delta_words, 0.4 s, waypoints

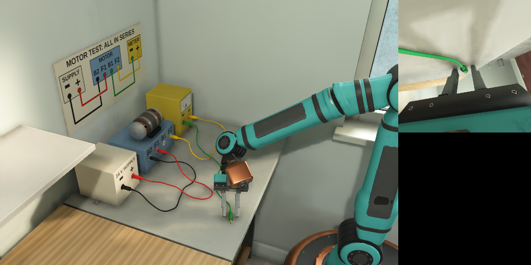R 96 838 875, -4 63 -77, 100 0 -6, 30. Camera 854, 0 52 85, 100 0 0

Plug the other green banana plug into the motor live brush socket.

R right 0 close 30
